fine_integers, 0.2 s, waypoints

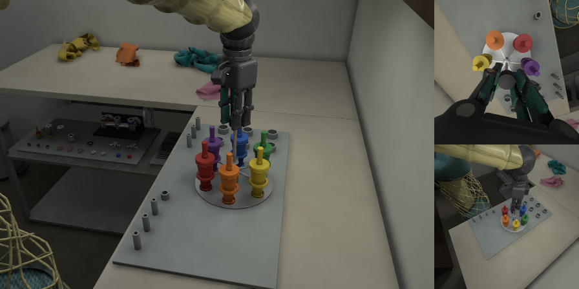R 766 -325 210, 0 0 -100, -21 98 0, 29. Camera 392 -1030 627, 36 77 -53, 91 -42 0
76610,-32500,20952,-3318,31221,14,2874

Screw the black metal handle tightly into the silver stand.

76614,-32455,19959,-3316,31214,30,31
